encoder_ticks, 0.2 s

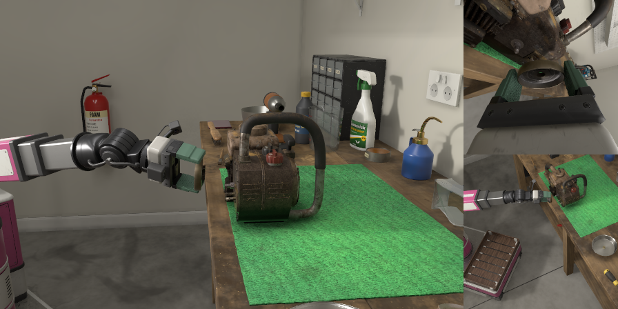R joints -14 101 45 96 25 -25 87, 753 231 109, 89 40 -20, 33 -27 90, 75. Camera 1349 -369 387, -61 74 -28, 77 64 0
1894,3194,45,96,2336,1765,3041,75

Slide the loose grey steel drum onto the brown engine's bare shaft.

1874,3178,44,96,2317,1807,3096,65
